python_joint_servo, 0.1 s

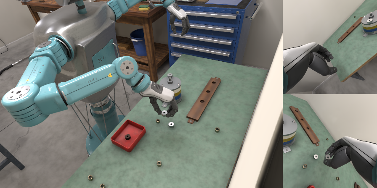R joints 107 62 -93 115 66 -66 50, 546 -261 102, 1 0 -100, 99 14 1, 15, tips 15 31 124, 24 60 125, 6 61 125. L joints 119 66 -90 129 78 -74 52, 470 230 170, 0 0 -100, -97 25 0, 30, tips 15 -24 125, 23 -70 126, 6 -69 125. Torso joints 235. Base. Camera 722 -700 606, -38 66 -65, 91 39 -14
right.servo_j([1.865, 1.090, -1.615, 2.009, 1.148, -1.143, 0.879])
right.gripper.move(0.015)
right.move_thumb(0.015, 0.031, 0.124)
right.move_index(0.024, 0.060, 0.125)
right.move_middle(0.006, 0.061, 0.125)
left.servo_j([2.083, 1.160, -1.579, 2.256, 1.357, -1.291, 0.903])
left.gripper.move(0.030)
left.move_thumb(0.015, -0.024, 0.125)
left.move_index(0.023, -0.070, 0.126)
left.move_middle(0.006, -0.069, 0.125)
torso.move(0.235)
base.move(0.000, 0.000, 0.000)

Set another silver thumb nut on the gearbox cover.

right.servo_j([1.922, 0.971, -1.567, 2.093, 1.146, -1.320, 1.094])
right.gripper.move(0.000)
right.move_thumb(0.016, 0.043, 0.120)
right.move_index(0.023, 0.055, 0.123)
right.move_middle(0.006, 0.055, 0.123)
left.servo_j([2.082, 1.160, -1.580, 2.256, 1.356, -1.290, 0.903])
left.move_index(0.023, -0.070, 0.125)
left.move_middle(0.006, -0.070, 0.125)
